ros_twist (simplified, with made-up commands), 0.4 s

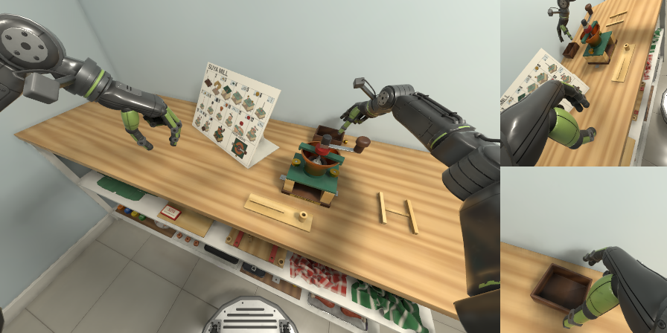R 726 -377 106, 18 36 -92, 89 -46 0, 96, tips 15 -12 123, 24 106 124, 6 106 125, -10 41 66, -22 39 59. L 430 211 244, 0 1 -100, -43 90 0, 36, tips 15 -21 124, 23 -73 125, 6 -73 125, -10 -40 66, -21 -39 59. Base. Head 0 46. Camera 104 0 498, 70 0 -72, 0 -100 0

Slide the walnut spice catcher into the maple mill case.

right_twist: {linear: {x: 0.004, y: -0.005, z: -0.042}, angular: {x: 0.00, y: 0.00, z: 0.00}}
right_gripper: {position: 0.096}
right_thumb: {thumb_x: 0.000, thumb_y: 0.000, thumb_z: 0.000}
right_index: {index_x: 0.000, index_y: 0.000, index_z: 0.000}
right_middle: {middle_x: 0.000, middle_y: 0.000, middle_z: 0.000}
right_ring: {ring_x: 0.000, ring_y: 0.000, ring_z: 0.000}
right_little: {little_x: 0.000, little_y: 0.000, little_z: 0.000}
left_twist: {linear: {x: 0.000, y: -0.001, z: 0.000}, angular: {x: 0.00, y: 0.00, z: 0.00}}
left_gripper: {position: 0.036}
left_thumb: {thumb_x: 0.000, thumb_y: 0.000, thumb_z: 0.000}
left_index: {index_x: 0.000, index_y: 0.000, index_z: 0.000}
left_middle: {middle_x: 0.000, middle_y: 0.000, middle_z: 0.000}
left_ring: {ring_x: 0.000, ring_y: 0.000, ring_z: 0.000}
left_little: {little_x: 0.000, little_y: 0.000, little_z: 0.000}
cmd_vel: {linear: {x: 0.000, y: 0.000}, angular: {z: 0.000}}
head: {pan: 0.00, tilt: 0.00}
